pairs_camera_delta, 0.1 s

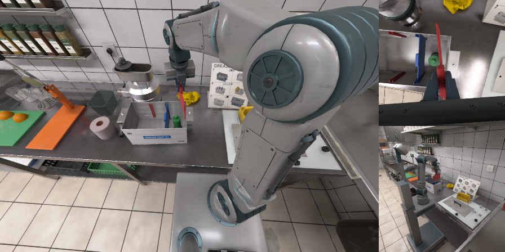R -39 -170 575, -3 45 89, 98 -17 12, 11. Base. Head 3 54. Camera 706, 0 -58 -81

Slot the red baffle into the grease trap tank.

position x=-55 y=+2 z=-2 rotation rx=+0.0 ry=-0.7 rz=-1.0 grip=-11
